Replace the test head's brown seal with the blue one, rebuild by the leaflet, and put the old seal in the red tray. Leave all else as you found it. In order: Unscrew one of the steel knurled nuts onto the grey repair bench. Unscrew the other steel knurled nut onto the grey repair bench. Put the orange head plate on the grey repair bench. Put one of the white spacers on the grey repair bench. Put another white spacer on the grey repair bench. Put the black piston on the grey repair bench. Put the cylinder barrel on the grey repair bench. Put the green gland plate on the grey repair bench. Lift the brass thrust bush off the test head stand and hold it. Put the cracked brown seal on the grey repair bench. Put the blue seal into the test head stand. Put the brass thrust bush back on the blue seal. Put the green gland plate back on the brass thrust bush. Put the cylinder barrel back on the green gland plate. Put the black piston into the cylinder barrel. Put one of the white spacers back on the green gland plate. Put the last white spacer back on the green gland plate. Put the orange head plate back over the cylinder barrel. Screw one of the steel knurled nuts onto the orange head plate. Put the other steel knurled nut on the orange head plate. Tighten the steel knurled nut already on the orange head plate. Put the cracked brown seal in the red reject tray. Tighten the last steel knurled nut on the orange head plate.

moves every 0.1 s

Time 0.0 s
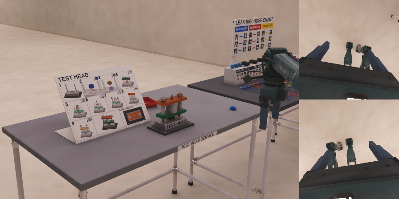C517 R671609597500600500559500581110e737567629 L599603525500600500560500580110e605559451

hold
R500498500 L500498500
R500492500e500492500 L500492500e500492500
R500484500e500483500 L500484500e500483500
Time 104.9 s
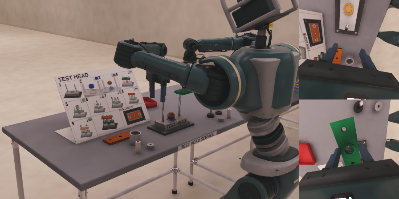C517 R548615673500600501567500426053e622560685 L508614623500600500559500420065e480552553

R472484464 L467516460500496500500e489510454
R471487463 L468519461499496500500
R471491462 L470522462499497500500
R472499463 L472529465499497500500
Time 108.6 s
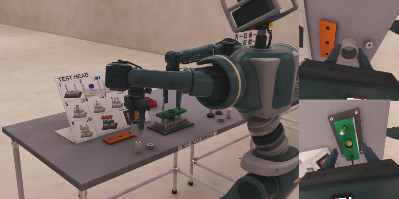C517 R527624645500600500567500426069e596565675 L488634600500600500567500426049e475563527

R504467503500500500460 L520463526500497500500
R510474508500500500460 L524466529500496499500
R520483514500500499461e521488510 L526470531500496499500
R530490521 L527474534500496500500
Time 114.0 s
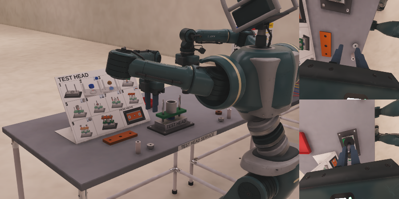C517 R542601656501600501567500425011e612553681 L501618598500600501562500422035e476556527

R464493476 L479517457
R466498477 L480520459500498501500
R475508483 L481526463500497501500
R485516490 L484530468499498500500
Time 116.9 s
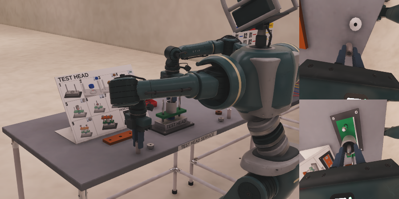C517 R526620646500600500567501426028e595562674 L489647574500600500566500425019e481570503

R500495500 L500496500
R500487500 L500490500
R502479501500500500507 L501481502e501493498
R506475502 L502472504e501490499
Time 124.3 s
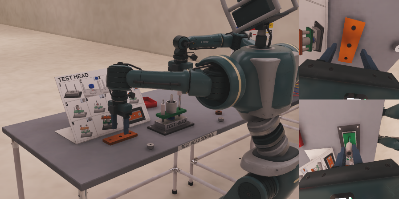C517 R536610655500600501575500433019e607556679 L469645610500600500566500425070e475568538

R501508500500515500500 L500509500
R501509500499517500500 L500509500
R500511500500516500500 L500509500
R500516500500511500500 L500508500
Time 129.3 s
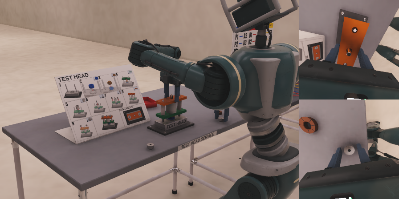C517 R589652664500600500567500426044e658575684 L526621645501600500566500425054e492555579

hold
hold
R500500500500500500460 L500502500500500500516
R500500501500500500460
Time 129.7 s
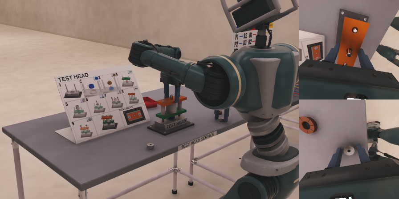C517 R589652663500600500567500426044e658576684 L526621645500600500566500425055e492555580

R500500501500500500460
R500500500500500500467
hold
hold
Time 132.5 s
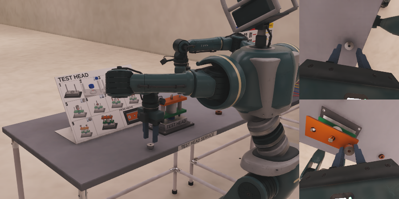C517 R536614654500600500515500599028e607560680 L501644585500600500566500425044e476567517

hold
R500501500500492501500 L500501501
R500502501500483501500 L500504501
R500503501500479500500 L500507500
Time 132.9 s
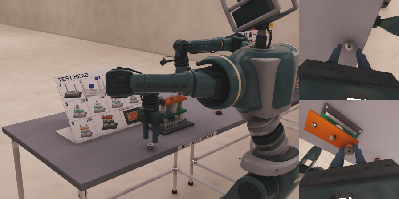C517 R536614655499600500498500600028e607561680 L501645585500600500566500425044e476567518

R500504500500480500500 L500508499
R500506500500488500500 L500508499
R500506500500500500500 L500508500
R500504500500525500500 L500507500
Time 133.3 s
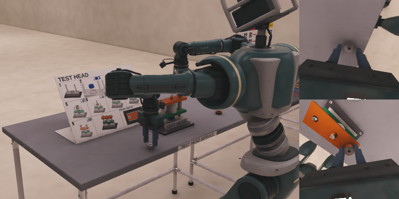C517 R536616654499600500490500600028e607562680 L501649585500600500566500425044e476569518

R501501500500548500500e500494499 L500506500e499499503
R501501500500557500500 L500506500
R501501500500559500500 L500505501
R501501500499559500500 L500504500
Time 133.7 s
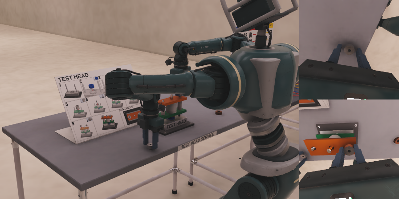C517 R536617655499600501569500573028e607560680 L501651585500600500566500425044e476569520

R501501500499559500500 L500504500
R501501500499560500500e500494499
R500501500499559500500
R500501499500559500500
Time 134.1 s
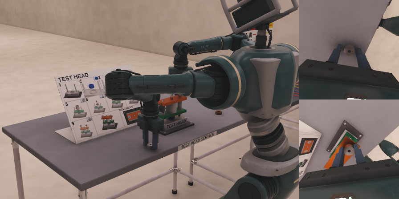C517 R536617655500600500600500502028e607558680 L501652585500600500566500425044e476570520

R500501500500559500500
R500501500499558500500
R500501500500559500500e501492499
R500501500500559500500
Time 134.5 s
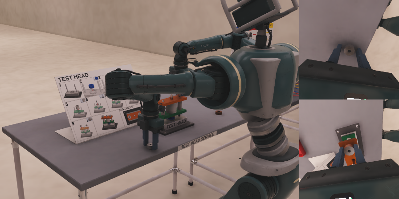C517 R537617655500600500555500417028e607556679 L501652585500600500566500425044e476569520

R500501500500559500500
R499501500500559501500
R499501500500559501500 L500500500
R499501500500559500500e500490497
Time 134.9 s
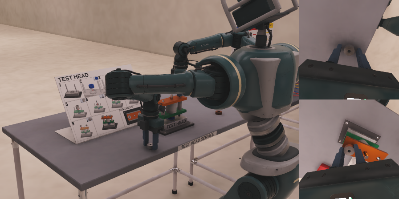C517 R537617654500600500469500405028e607553679 L501652585500600500566500425044e476569520

R499501500500559500500
R499501501500558501500
R500501501500558501500
R500501501500559500500
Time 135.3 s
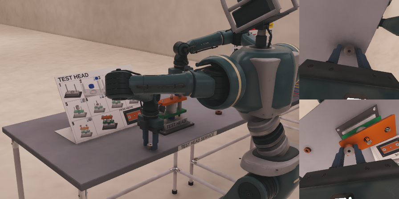C517 R537617654500600501411500454028e607549677 L501652585500600500566500425044e476569520

R500501501500559500500e499490496
R500501501500559501500
R500500501500559501500
R500500501500559500500
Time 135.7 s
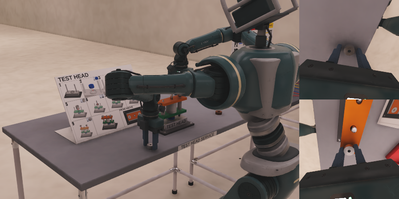C517 R536617654500600500414500551028e606545676 L501652585500600500566500425044e476569520

R500500501500555500500
R500500501500534501500
R500500501500512500500
hold
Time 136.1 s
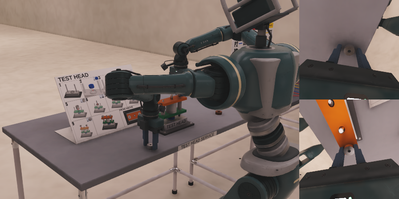C517 R536617654500600500442500582028e606543675 L501652585500600500566500425044e476569520

hold
R501501501500475500510 L500500500500501500460
R501501501500450500509e502506504 L500500500500501500460
R500500500500441500500 L500500500500500500460
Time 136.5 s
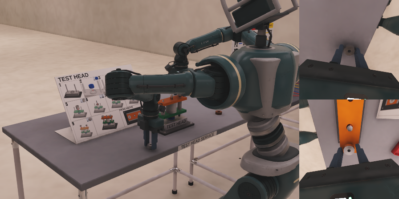C517 R537617655500600500411500545037e607545676 L501652585500600500566500425029e476569520

R499499499501441500500 L500500500500499500467
R500500500500442500500
R500500500500442500500
R500501500500441500500
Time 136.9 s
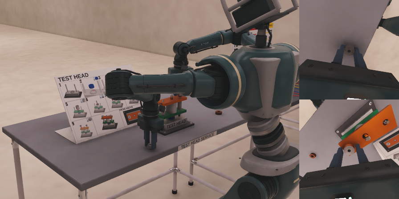C517 R536617655500600500409500459037e607549677 L501652585500600500566500425028e476569520

R500500500500441500500 L500499500
R500500500500441500500 L500493500
R500500500500441500500e502505502 L500484500500496500500
R500500500500442500500 L499477501500482500500
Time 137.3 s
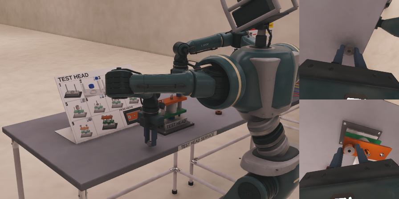C517 R537617655500600500465500406037e607553678 L501649585500600500568500427028e476568519

R500500500500442501500 L497473502500469500500
R500501500500441501500 L496475502500463500500
R500500500500441500500 L496478503500461500500e501491497
R500500500501442500500 L495481504500460500500e501491501
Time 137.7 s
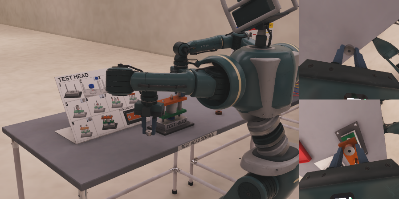C517 R536617655500600500560500420037e607556679 L500637586500600501598500479028e477565516

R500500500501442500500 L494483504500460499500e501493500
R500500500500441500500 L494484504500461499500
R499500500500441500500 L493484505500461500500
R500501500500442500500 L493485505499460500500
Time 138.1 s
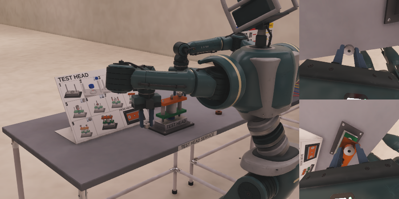C517 R536617655499600500600501497037e607559680 L497629588500600500592500538028e477563516

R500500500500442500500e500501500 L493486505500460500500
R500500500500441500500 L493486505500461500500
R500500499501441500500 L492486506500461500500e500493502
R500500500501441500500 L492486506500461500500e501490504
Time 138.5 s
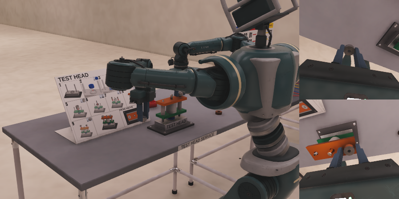C517 R536617654499600501565500576037e607560680 L493623591500600500554500584028e477560517

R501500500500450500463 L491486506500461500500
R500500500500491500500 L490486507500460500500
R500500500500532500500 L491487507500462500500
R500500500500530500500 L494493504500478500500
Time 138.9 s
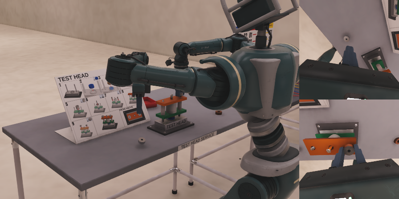C517 R536617654499600500564500577029e607561680 L490617593500600500501500600000e477558519

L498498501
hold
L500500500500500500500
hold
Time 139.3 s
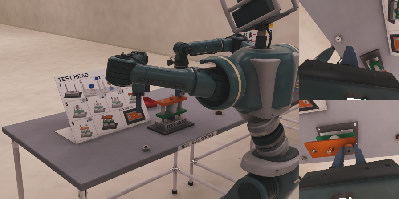C517 R536617654499600500567500575029e607561680 L489617593500600500499500600000e477558519

hold
R500500500500525500500 L502505498500500496540
R500500501500550499500 L503511495500499492540
R500500501499558499500 L503514493500499489540
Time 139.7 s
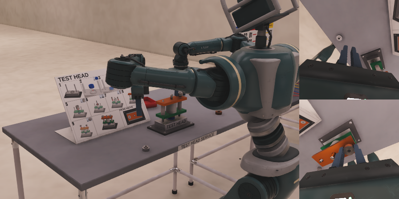C517 R536617654500600500594500535029e607560680 L490620592508600500498500600016e477559518

R500500501500558500500 L505515493501499488539
R500500501500559500500e501492499 L505515494501499488500
R500500501500559500500 L505514494500499489500
R500500501500559500500 L505514493500499489500
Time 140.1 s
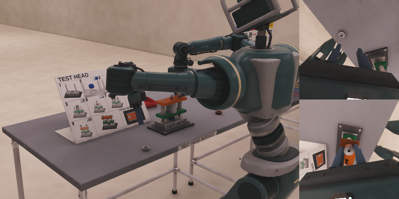C517 R536617654500600500586500449029e607558680 L492627589526597501497500600050e477564514

R500500501500559500500 L504514494501499488500
R500500501500559499500 L504514494501499488500
R500500501500559499500e500491498 L504514493501498488500
R500500501500559500500 L505514494501499488500
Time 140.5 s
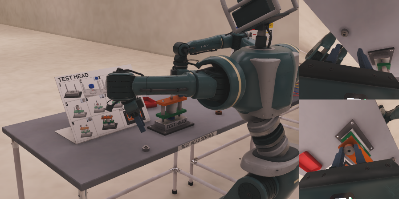C517 R536617654500600500513500401029e607555679 L494633586544590503495499600050e478568512

R500500501500558500500 L505514494501499488500
R500500501500558500500 L504514494500499489500
R500500500500559500500 L504514493500499489500
R500500500500559500500e500490497 L504513493501499488500
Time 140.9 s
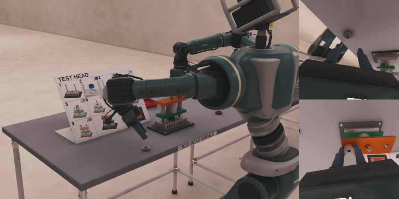C517 R536617655500600500431500427029e607553678 L496639583559581504493500600050e478572511

R500500500500559500500 L504513493501499488500
R500500500500559500500 L504512494501499490500
R500500500500559500500 L503509496501499492500
R500500500500559500500 L501505498501499495500
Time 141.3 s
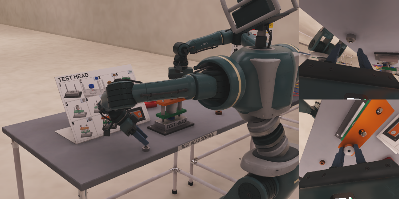C517 R536617655500600500400500498029e607549677 L498643581569572506492500600050e478575511

R500500500500558500500e500489496
R500500500500558500500
R500500500500555500500
R499500500500534500500
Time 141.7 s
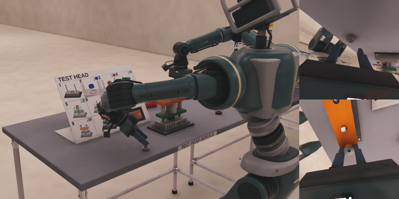C517 R537617655500600500438500579029e606545675 L498644581570571506492499600050e478576511

R499499500500512500500
hold
hold
R499499500500475501510 L501504500
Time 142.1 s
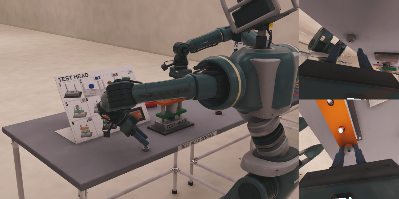C517 R537617655501600500442500582029e606544675 L498644581570571506492499600050e478576511

R499499500500450501508 L502508500499500500500
R500500500500441500500 L501510500
R501501500500441499500 L500512500
R500500501500441500500e501507503 L500511500
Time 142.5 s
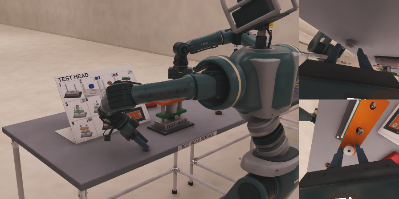C517 R536617655500600500401500513037e607549677 L498648581570571506491500600050e478577512

R500500500500441500500 L500509500
R500500500500442500500 L500507500
R500501500500442500500 L500505500500500500460
R500500500500441501500 L500502500500500500460
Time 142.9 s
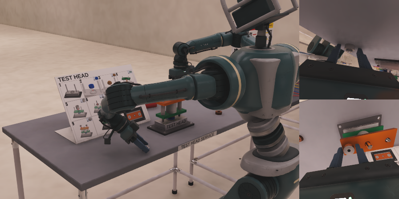C517 R536617655500600500436500423037e607552678 L498651581570571506492500600043e477578514

R501500500500441500500 L500500500500500500460
R500500500500442500500 L500499500500500500461
R500501500500442500500e500504501
R500500500500441500500 L500500500
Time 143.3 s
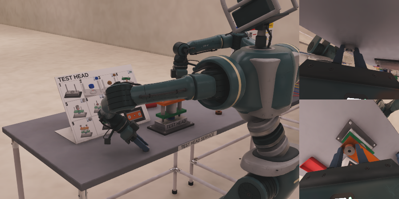C517 R537617655500600500520500402037e607555679 L498651581570571506492500600028e477578514

R500500500500441500500
R500500500500442500500
R500500500500441500500
R500500500500441500500 L500498500
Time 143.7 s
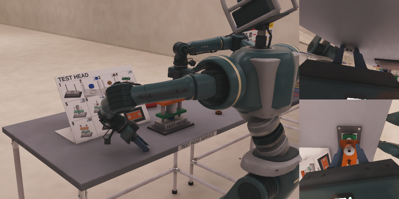C517 R536617655500600500589500454037e607558680 L498651581570571506492500600028e477578514

R500500500500442500500e501504501 L500496500
R500500500500442500500 L500495500e500494498
R500500500500441500500 L500494500500500501500
R500500500500441500500 L498494501500500505500
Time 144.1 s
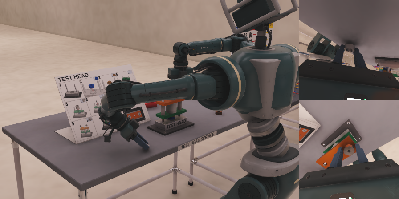C517 R536617655500600500591500541037e607560680 L498649581569572506492500600028e477576513

R500500500500441500500 L497494501499500510500
R500500500500442500500e499502500 L497494501499500513500
R500500500500450500463 L496495501499500514500
R500500500500491500500 L496496501498500516500
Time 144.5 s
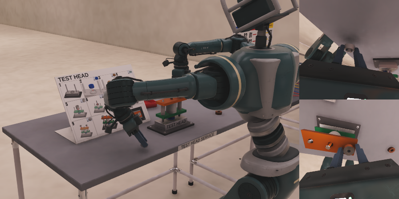C517 R536617655500600500540500592031e607562680 L496647582553585505491500600028e478573510

R500501500500535500500 L495496501498500517500
R500500500500555500500 L495495502498500518500
R500500500500559500500e500493499 L494496502498500520500
R500500500500559500500 L494497501498501521500
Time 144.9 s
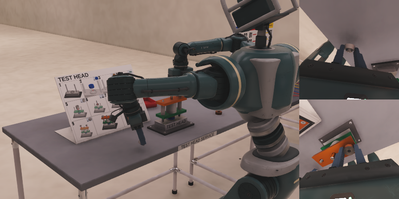C517 R536617655500600500594500535029e607560680 L494645582526597502492500600028e478570509

R500500500500559500500 L494498501498501521500
R500500500500559500500 L494498502498500521500
R500500500500558500500 L494499502498500522500
R500500500500558500500e501493499 L494500501497500522500
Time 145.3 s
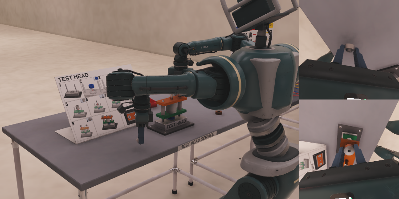C517 R536617655500600500586500449029e607559680 L491645583493600500492500600028e477568512

R500500500500559500500 L494501502497500521500
R500500500500559500500 L494501502498500521500e495496524
R500500500500559500500 L495502502499500521500e496497528
R500500501500559500500e500492498 L495503502498500520500
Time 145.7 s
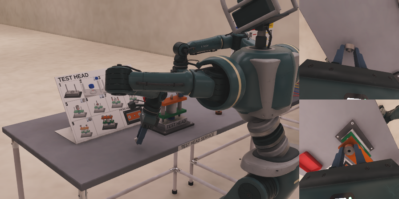C517 R536617654500600500513500401029e607556679 L489645584462592497492500600028e475567523

R500500501500559500500 L495503501498500519500
R500500501500558500500 L495504500498500518500
R500500501500558500500 L495505501498500516500
R500500501500559500500 L496505502499500514500
